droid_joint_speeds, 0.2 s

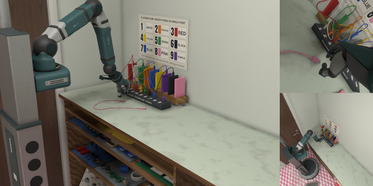R joints -10 56 114 -29 -9, 570 98 37, 6 -9 -99, 95 30 3, 13, tips 17 26 106, 18 65 107, 6 43 74. Torso joints 741. Base. Camera -550 -1573 732, 56 76 -32, 80 -60 -1

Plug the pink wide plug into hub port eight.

[0.00, 0.00, 0.00, 0.00, 0.00, 0.90, -0.001, 0.015, -0.006, 0.001, -0.025, -0.007, 0.000, -0.001, -0.009, 0.000, 0.000, 0.000, 0.00]
